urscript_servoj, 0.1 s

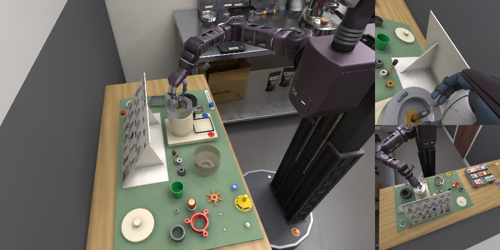R joints 71 63 -69 108 74 -60 14, 516 -214 1051, 0 -1 -100, 86 50 0, 34, tips 13 16 105, 20 62 105, 5 62 105, -8 35 53, -18 33 49. Torso joints 741. Base. Camera 595 539 1665, -10 -68 -73, -99 17 -2
servoj([1.2317, 1.1021, -1.2089, 1.8786, 1.2905, -1.0467, 0.2479])
rq_move(149)
set_thumb([0.013, 0.016, 0.105])
set_index([0.020, 0.062, 0.105])
set_middle([0.005, 0.062, 0.105])
set_ring([-0.008, 0.035, 0.053])
set_little([-0.018, 0.033, 0.049])
set_torso([0.741])
set_base([0.000, 0.000, 0.0000])

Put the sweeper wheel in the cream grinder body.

servoj([1.2359, 1.1007, -1.2062, 1.8779, 1.2960, -1.0533, 0.2474])
set_thumb([0.012, 0.016, 0.105])
set_ring([-0.008, 0.035, 0.054])
set_little([-0.017, 0.032, 0.049])
set_base([0.000, 0.000, -0.0002])
